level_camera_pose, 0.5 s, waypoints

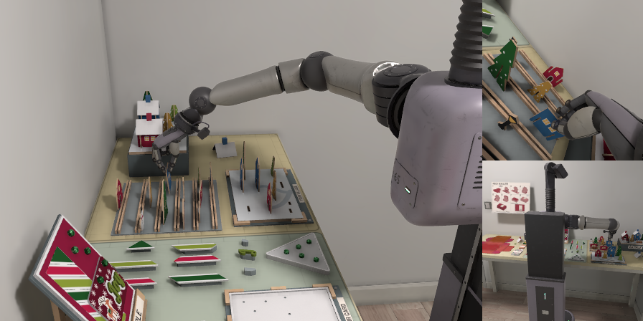R -185 545 1095, 0 100 0, -99 0 -12, 0, tips 12 34 104, 19 44 105, 3 43 105, -8 35 50. Base. Camera 614, 1 43 90, 100 -1 0
R454636524500600500401500488000t500500500i500500500m500500500r500500500 B500500500

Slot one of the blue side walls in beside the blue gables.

R463618523499600499407499462000t505532481i496484492m501485490r500501497
